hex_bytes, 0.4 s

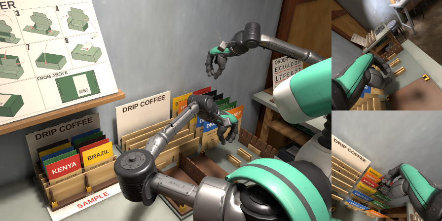R 185 469 1033, -8 99 11, -57 -14 81, 9, tips 15 35 124, 24 59 126, 6 59 126, -10 40 66, -21 40 59. L 226 648 872, 9 99 7, -83 11 -55, 10, tips 15 -35 124, 23 -59 125, 7 -59 125, -10 -40 66, -21 -39 59. Base. Camera 784, 1 52 85, 100 -2 0

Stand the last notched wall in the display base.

800800800800800800E7D8008008008008008008008008008008008008008008008063D293A82B80C7C9E66800800800800800800800800800800800800800800800800800800
